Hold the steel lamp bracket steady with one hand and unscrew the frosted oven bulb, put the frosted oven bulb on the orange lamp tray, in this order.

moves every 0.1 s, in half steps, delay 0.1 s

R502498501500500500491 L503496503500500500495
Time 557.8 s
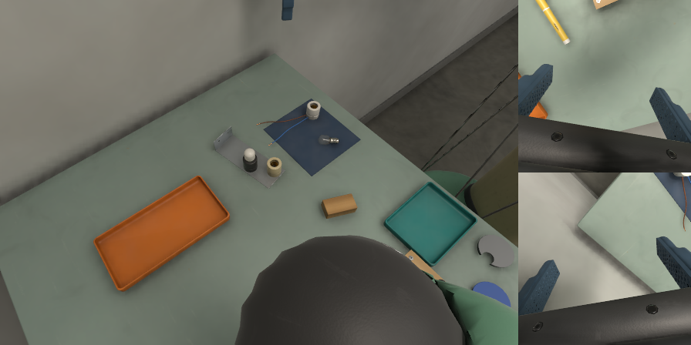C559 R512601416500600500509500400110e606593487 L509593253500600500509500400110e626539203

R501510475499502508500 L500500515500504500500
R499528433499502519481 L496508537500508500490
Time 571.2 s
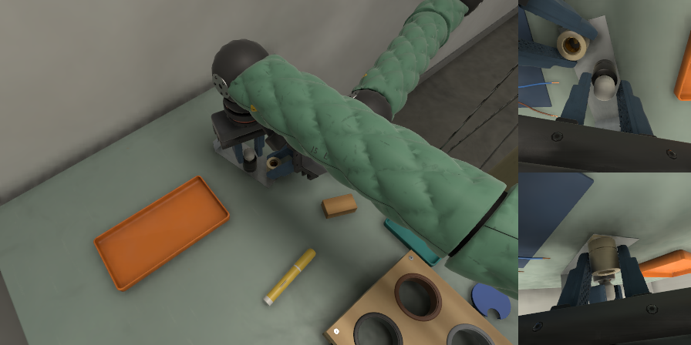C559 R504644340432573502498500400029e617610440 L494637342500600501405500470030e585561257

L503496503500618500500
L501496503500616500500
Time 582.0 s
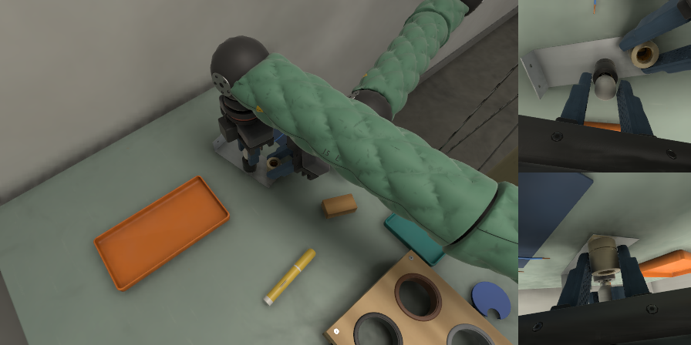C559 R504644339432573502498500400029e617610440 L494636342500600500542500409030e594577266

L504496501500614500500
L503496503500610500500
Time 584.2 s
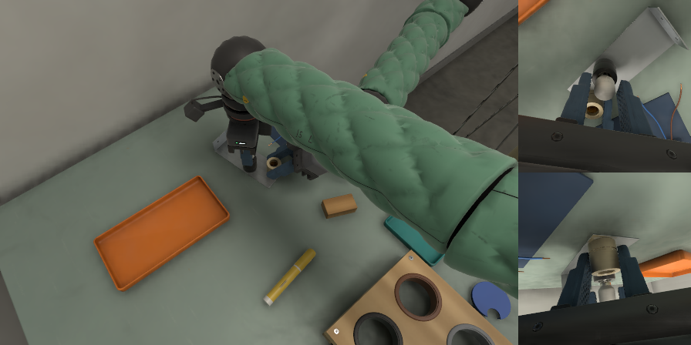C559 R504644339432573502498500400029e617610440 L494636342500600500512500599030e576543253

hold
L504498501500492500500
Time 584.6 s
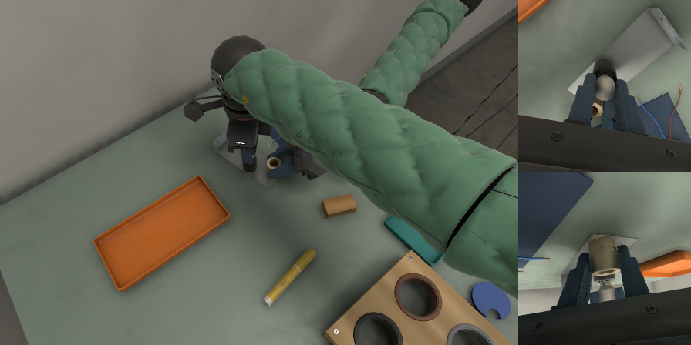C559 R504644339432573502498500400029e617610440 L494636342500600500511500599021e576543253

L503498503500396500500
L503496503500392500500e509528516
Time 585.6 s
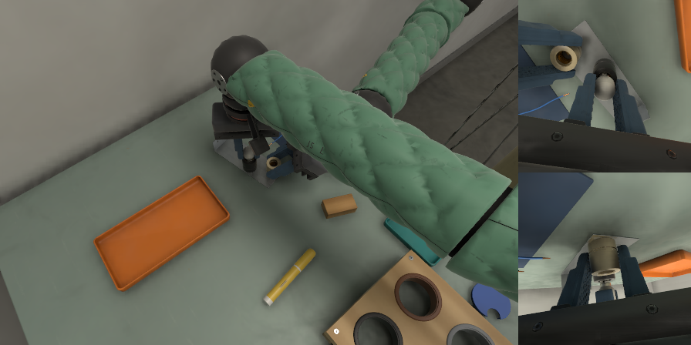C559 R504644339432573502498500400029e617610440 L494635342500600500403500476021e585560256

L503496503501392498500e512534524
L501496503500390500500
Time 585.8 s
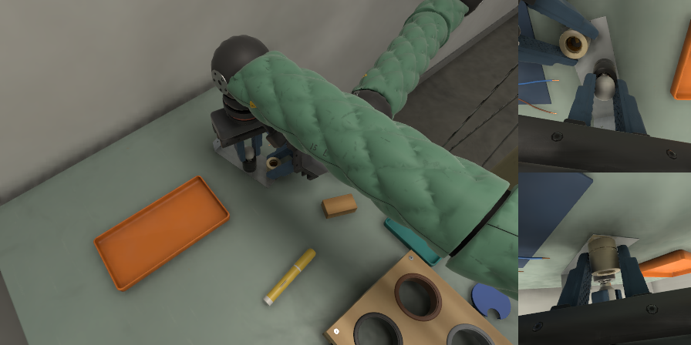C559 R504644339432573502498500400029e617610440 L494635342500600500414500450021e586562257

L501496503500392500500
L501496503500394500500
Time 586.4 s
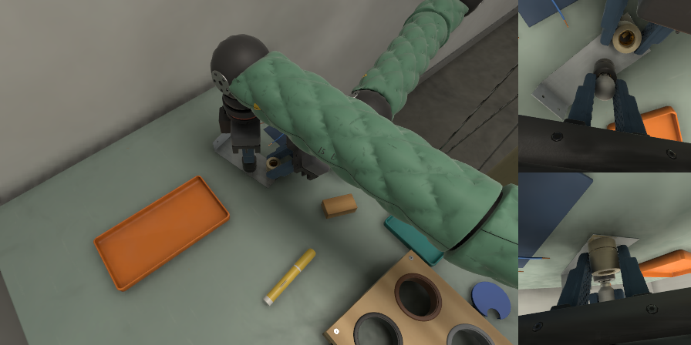C559 R504644339432573502498500400029e617610440 L494635342501600500512500401021e592573263

L501494503500434500500
L502492501500474500500
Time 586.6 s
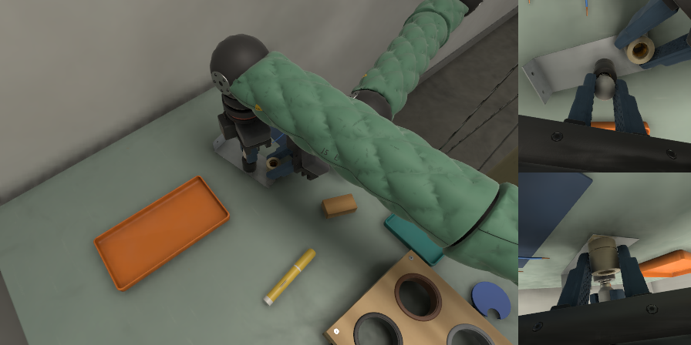C559 R504644339432573502498500400029e617610440 L494635342501600500548500412021e594577265

L502490501
hold
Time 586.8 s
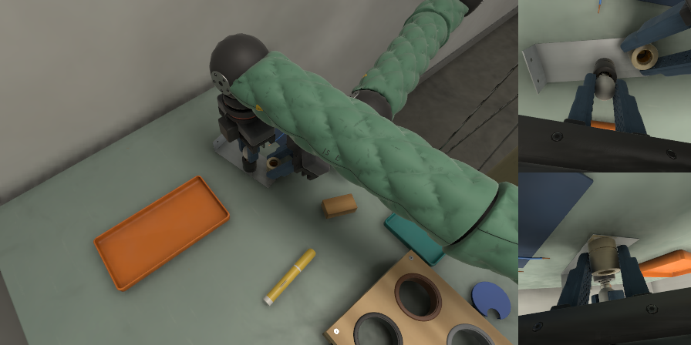C559 R504644339432573502498500400029e617610440 L494635342501600500557500418021e595578266

hold
L503498503
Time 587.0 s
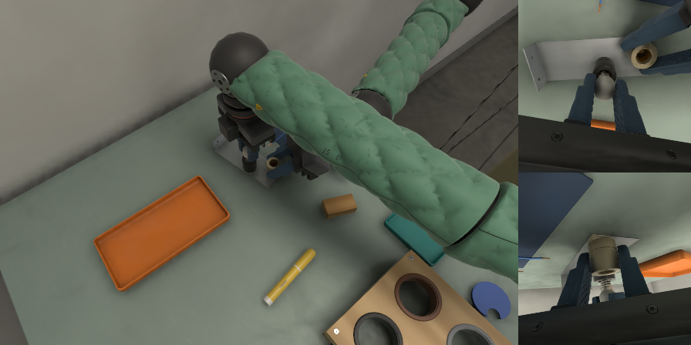C559 R504644339432573502498500400029e617610440 L494634342501600500557500418021e595577266

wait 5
L503488503
L503478503
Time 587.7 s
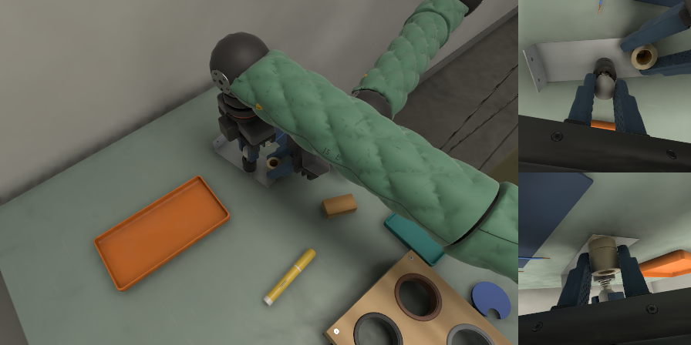C559 R504644339432573502498500400029e617610440 L494634342501600500557500418021e595577266

L501466503
L497462497499500502500
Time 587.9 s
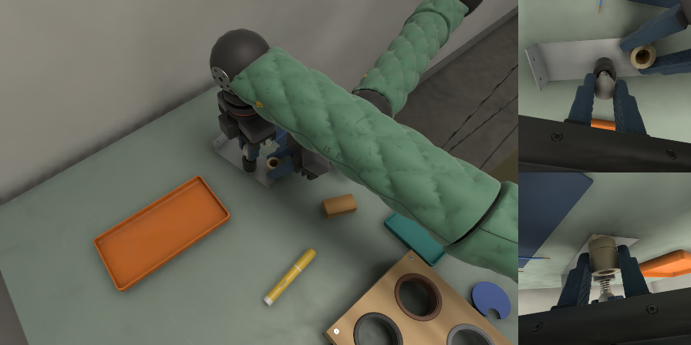C559 R504644339432573502498500400029e617610440 L494632343501600500557500418021e595577266

L478458480494500509500
L457462461489500517500
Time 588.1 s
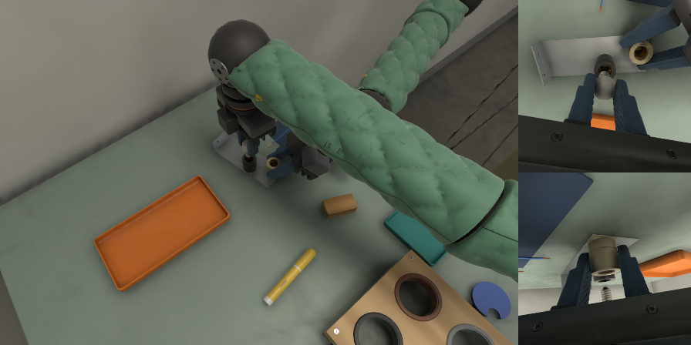C559 R504644339432573502498500400029e617610440 L494629342500600500557500418021e594576265

L444474452484500524500
L440488450480500529500e480472490
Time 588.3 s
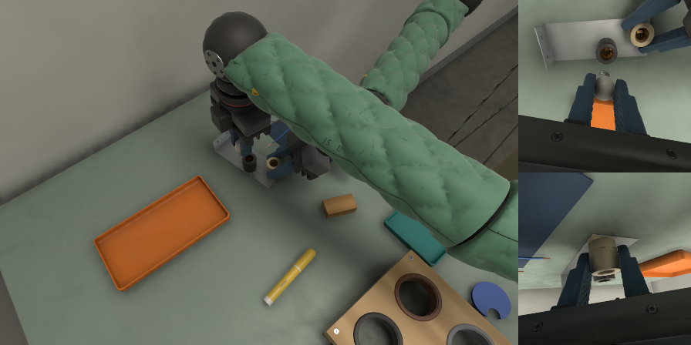C559 R504644339432573502498500400029e617610440 L489625338495600497557500418021e593574263

L435494448479500532500e482474491
L432496443478500534500e483478493
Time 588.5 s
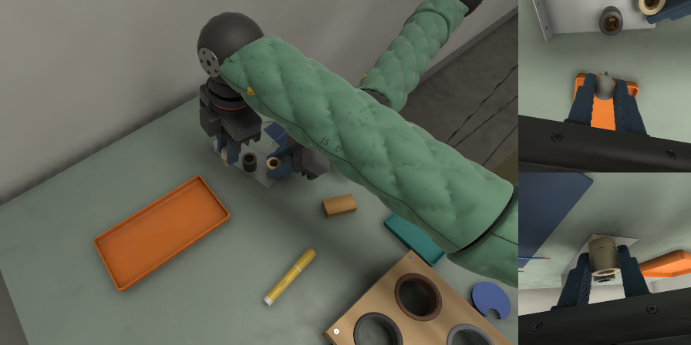C559 R504644339432573502498500400029e617610440 L481624332483598488557500418021e591570260

L430500442478500534500e486484499
L432504443479500532500e486486503
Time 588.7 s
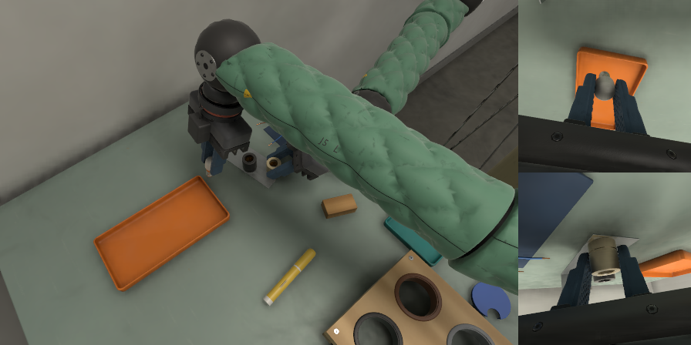C559 R504644339432573502498500400029e617610440 L476624327474595482557500418021e590569259

L434514444479500532500
L434526444479500530500
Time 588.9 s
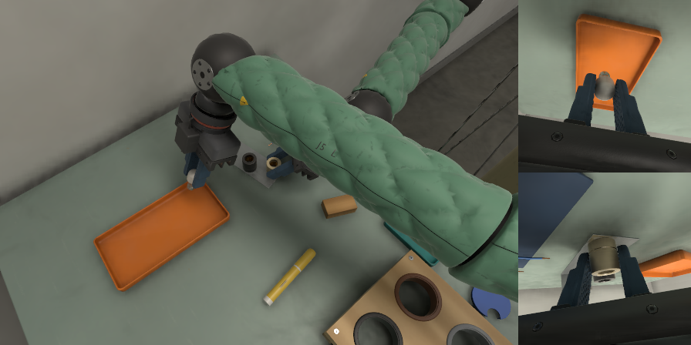C559 R504644339432573502498500400029e617610440 L469625321464590475557500418021e590567258

L440540450481500527500
L451546461484500524500
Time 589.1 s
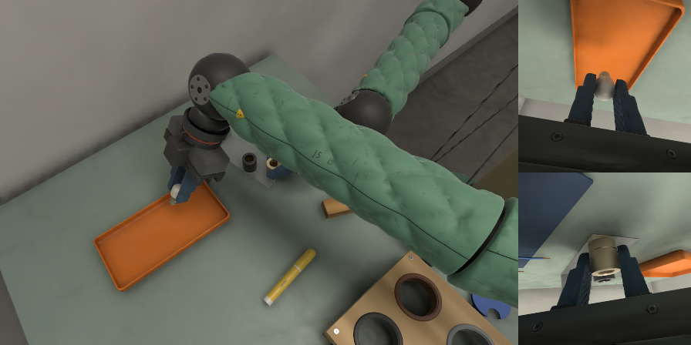C559 R504644339432573502498500400029e617610440 L462628314455583468557500418021e589567259

L466540471488500519500
L478528480493500512500
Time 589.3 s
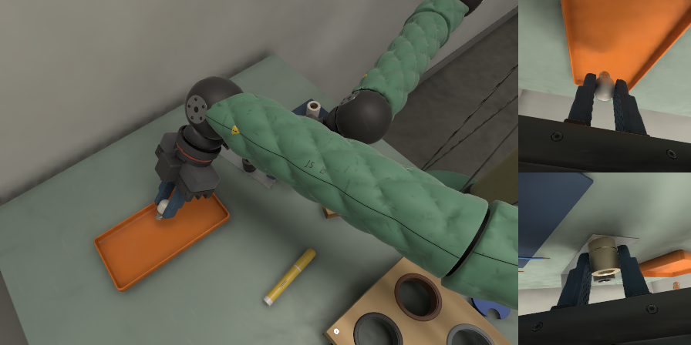C559 R504644339432573502498500400029e617610440 L456633310448578464557500418021e589568261

L488512491497500507500
Le488496515
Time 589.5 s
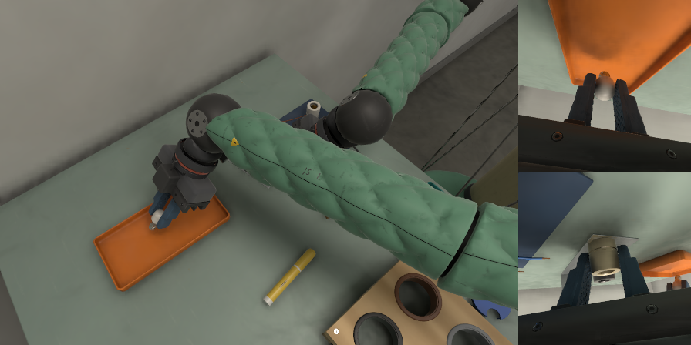C559 R504644339432573502498500400029e617610440 L453636307445574461557500418021e589569262

L503498503
hold
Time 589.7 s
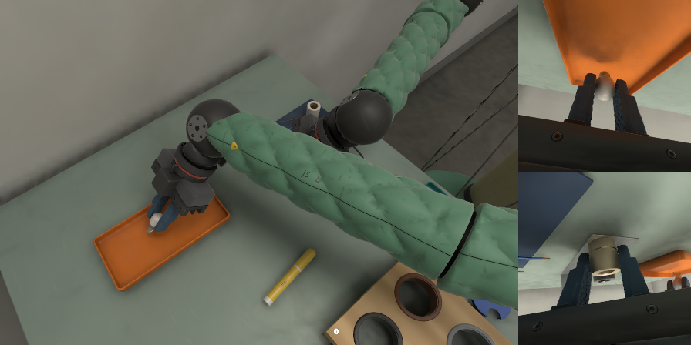C559 R504644339432573502498500400029e617610440 L453637307444573461558501418021e589569262

L504500501
L502508501498500499500
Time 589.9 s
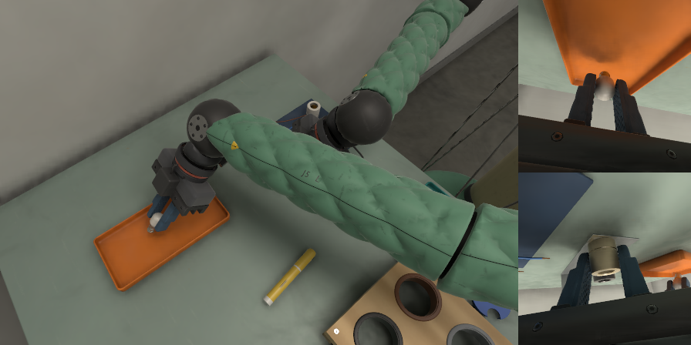C559 R504644339432573502498500400029e617610440 L453637307444573461558501418021e588569262

L504520501499500497490
L505520504
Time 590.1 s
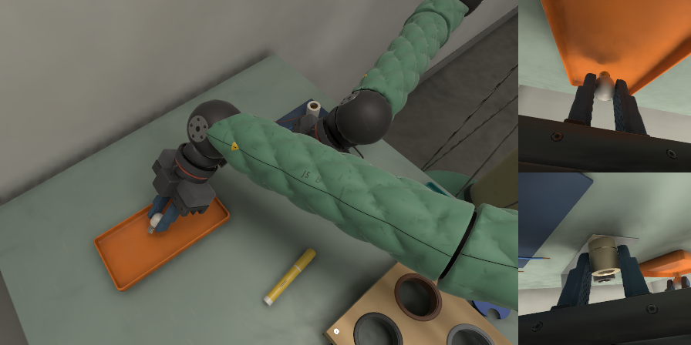C559 R504644339432573502498500400029e617610440 L453638307444573461558500418021e589569262

L507514505
L509508506
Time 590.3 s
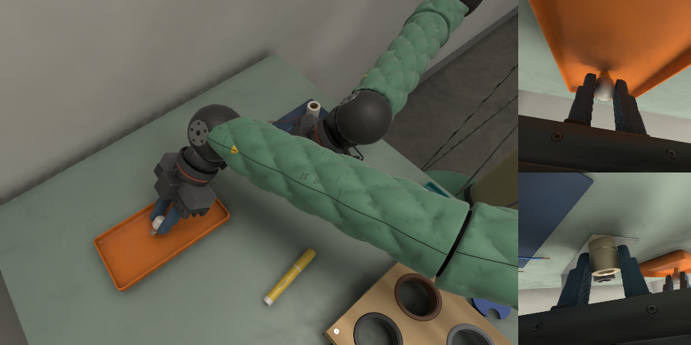C559 R504644339432573502498500400029e617610440 L453641307445573461558500418021e589570263

L510510506
L509510506
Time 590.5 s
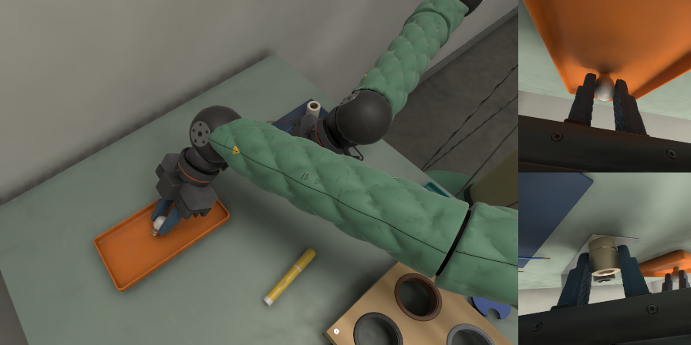C559 R504644339432573502498500400029e617610440 L453641307444573461558500418021e589570264

L509510506
hold
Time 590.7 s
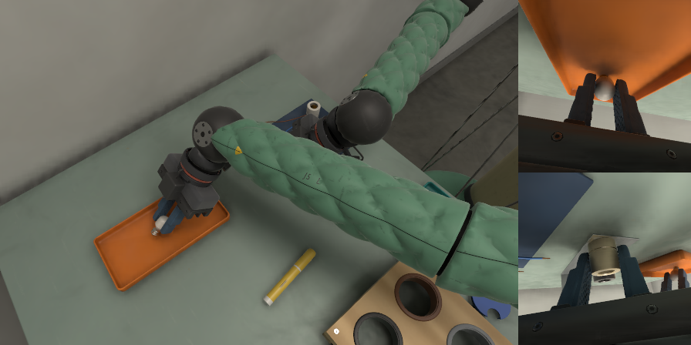C559 R505644339432573502498500400029e617610440 L454642308444573460557500418021e589571264

hold
hold
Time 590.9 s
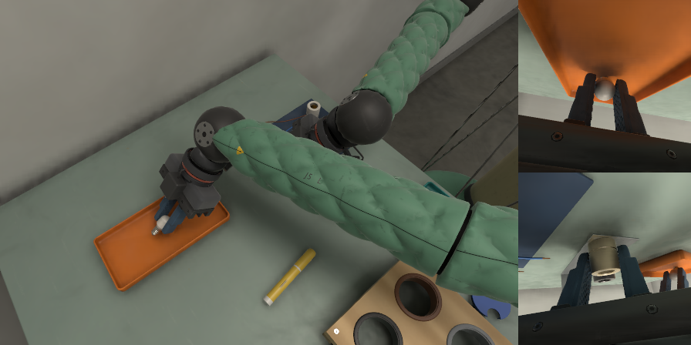C559 R505644339432573502498500400029e617610440 L454642308444573460557500418021e589571264

L505510504
R501498503500500500522 L507516505501500498515
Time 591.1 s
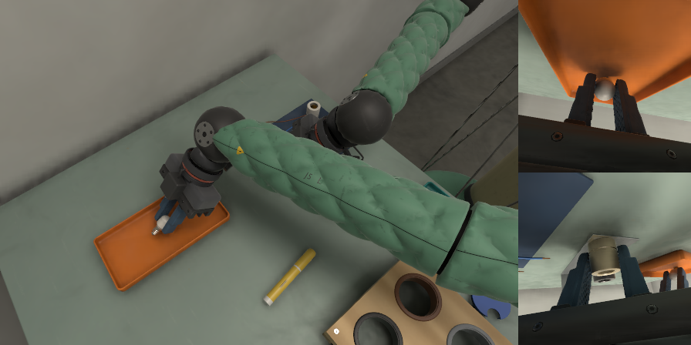C559 R505644339432573502498500400029e617610440 L454642308444573460557500418021e589571264

hold
hold
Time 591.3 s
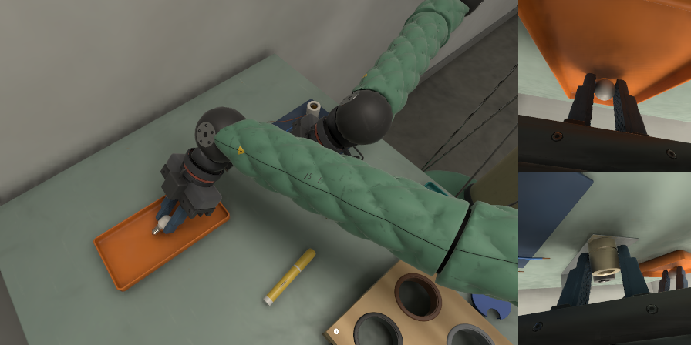C559 R505644339432573502498500400029e617610440 L455644308444573460558500418026e590571265

hold
R502494501 L504498501
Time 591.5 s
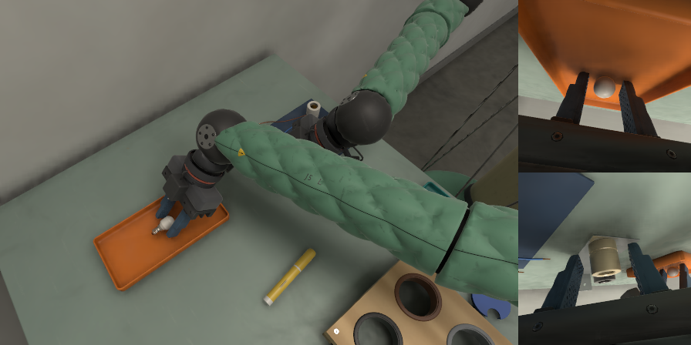C559 R504644340432573502498500400051e617610440 L455644308444573461558500418035e590572265

R506484500 L505486504
R511472500500500500505 L509468506500500500505
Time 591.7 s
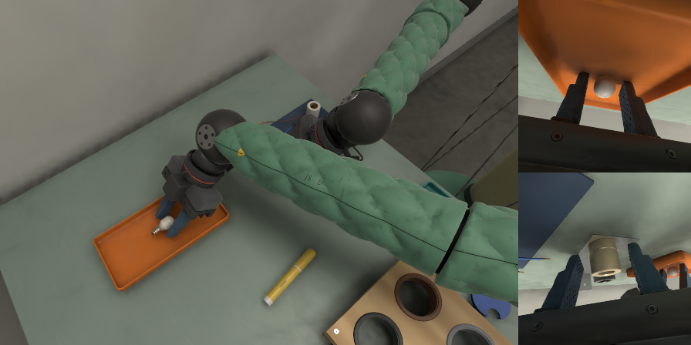C559 R504644340432573502498500400051e617610440 L455644308444573461557500418036e590572265

R516458502 L512444509e490484492
R520446504500500500504 L515430510500500500509e490480487
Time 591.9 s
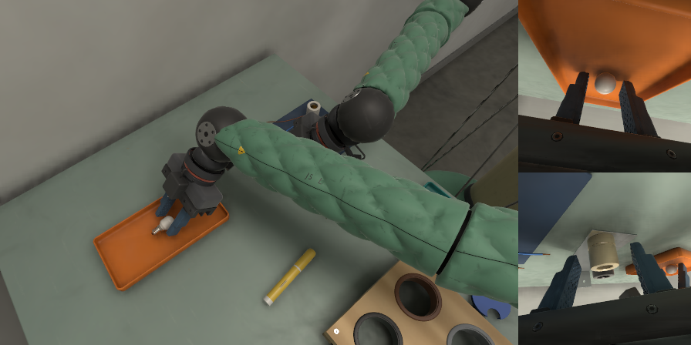C559 R505641339432573502498500400056e618610440 L455642309444573461557500418036e590571263

R521440502 L515420510e490480487
R519444501 L515426510e490484492
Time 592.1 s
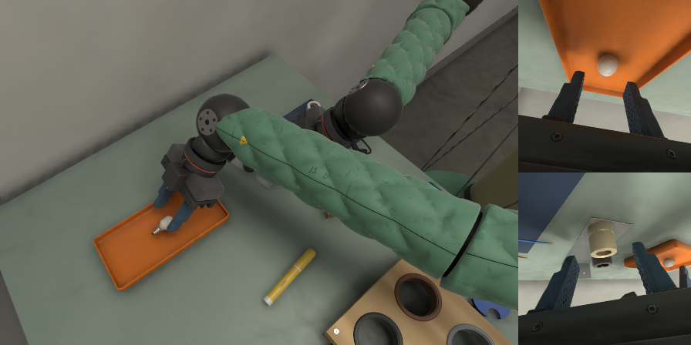C559 R507636339432573502498500400060e618610441 L457635310444573461557500418045e590569260

R517452500 L511436511e489486496
R512464503 L508454507e488488502
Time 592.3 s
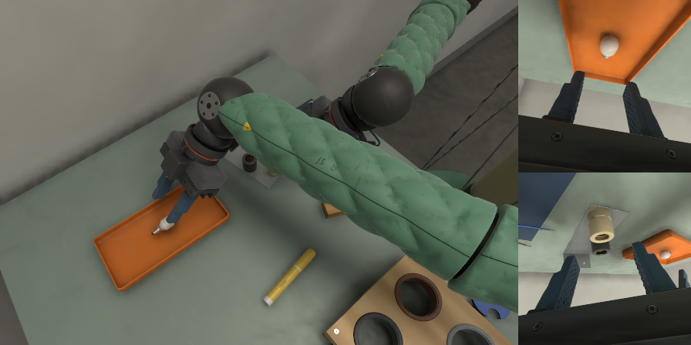C559 R509629339432573501498500400060e618610441 L459626311444573461557500418045e590567257

R507480503 L506474502
hold
